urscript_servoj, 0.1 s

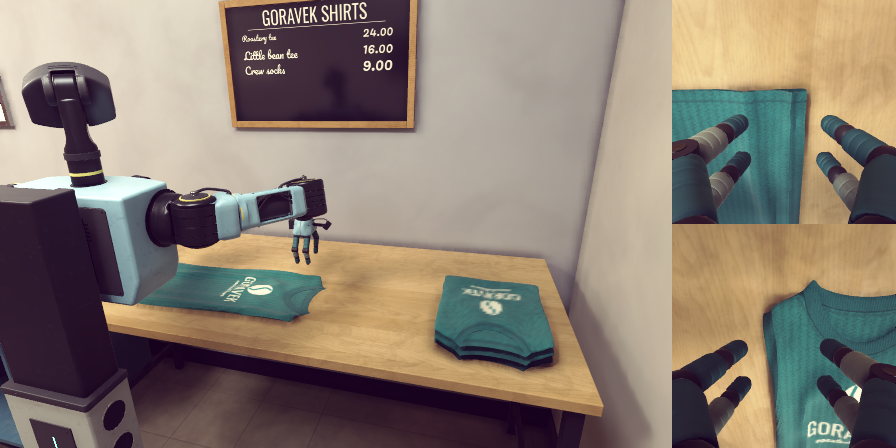R joints 89 39 -102 68 92 -75 -150, 589 -266 104, 5 0 -100, -100 0 -5, 60, tips 18 -38 131, 19 38 131, -19 38 131, -19 -38 131. L joints 56 41 -47 72 -121 96 19, 571 330 105, 4 0 -100, 100 1 4, 60, tips 19 39 131, 19 -38 131, -19 -38 131, -19 38 131. Torso joints 711. Base. Camera -613 -737 668, 90 27 -34, 28 -96 -3
servoj([1.5490, 0.6791, -1.7789, 1.1935, 1.6117, -1.3101, -2.6249]) # right
rq_move(119) # right
set_thumb([0.018, -0.038, 0.131]) # right
set_index([0.019, 0.038, 0.131]) # right
set_middle([-0.019, 0.038, 0.131]) # right
set_ring([-0.019, -0.038, 0.131]) # right
servoj([0.9804, 0.7243, -0.8155, 1.2545, -2.1034, 1.6819, 0.3275]) # left
rq_move(118) # left
set_thumb([0.019, 0.039, 0.131]) # left
set_index([0.019, -0.038, 0.131]) # left
set_middle([-0.019, -0.038, 0.131]) # left
set_ring([-0.019, 0.038, 0.131]) # left
set_torso([0.711])
set_base([0.000, 0.000, 0.0000])

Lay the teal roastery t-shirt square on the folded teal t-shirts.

servoj([1.5489, 0.6789, -1.7787, 1.1925, 1.6124, -1.3109, -2.6259]) # right
rq_move(118) # right
set_index([0.019, 0.039, 0.131]) # right
set_middle([-0.019, 0.039, 0.131]) # right
set_ring([-0.019, -0.039, 0.131]) # right
servoj([0.9807, 0.7237, -0.8160, 1.2534, -2.1032, 1.6821, 0.3270]) # left
set_middle([-0.019, -0.039, 0.131]) # left
set_ring([-0.019, 0.039, 0.132]) # left
set_base([0.000, -0.001, 0.0033])
